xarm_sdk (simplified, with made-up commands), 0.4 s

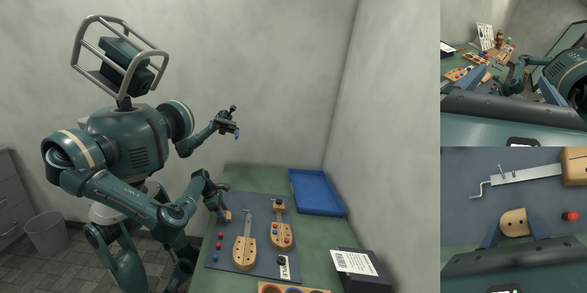R 319 175 31, 46 18 -87, 36 -93 0, 55. L 236 315 348, 42 -91 -7, -86 -42 27, 110. Base. Camera 645 -484 678, -43 81 -40, 88 47 0
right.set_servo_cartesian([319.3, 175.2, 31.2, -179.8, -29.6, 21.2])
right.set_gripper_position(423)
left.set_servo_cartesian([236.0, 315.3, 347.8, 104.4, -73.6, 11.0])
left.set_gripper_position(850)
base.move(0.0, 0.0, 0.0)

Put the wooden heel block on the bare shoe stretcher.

right.set_servo_cartesian([321.9, 176.3, 59.8, -179.8, -29.6, 21.2])
right.set_gripper_position(347)
base.move(-0.1, 0.0, 0.0)
